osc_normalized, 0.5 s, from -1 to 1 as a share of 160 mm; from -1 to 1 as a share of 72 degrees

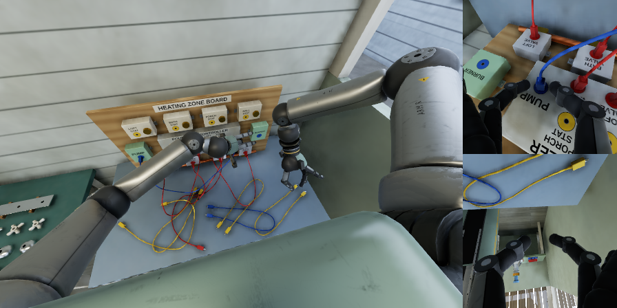R 329 -348 186, -57 -14 -81, 13 -99 8, 25, tips 0 -22 145, 23 102 129, 0 21 146, -23 101 130. L 589 -144 202, 56 -40 -73, 13 91 -40, 26, tips 0 22 145, 23 -99 132, 0 -21 147, -23 -101 131. Base. Camera 128 -20 775, 58 -14 -80, -24 -97 0

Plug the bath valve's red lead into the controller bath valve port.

[-0.002, 0.001, 0.001, 0.000, 0.000, 0.000, 0.60, 0.000, 0.000, 0.000, 0.000, 0.000, 0.000, 0.000, 0.000, 0.000, 0.000, 0.000, 0.000, -0.661, 0.318, 0.068, 0.053, -0.017, -0.331, 0.60, 0.000, 0.000, 0.000, 0.000, -0.010, -0.004, 0.000, 0.000, 0.000, 0.000, 0.002, 0.005, 0.000, 0.000, 0.000]
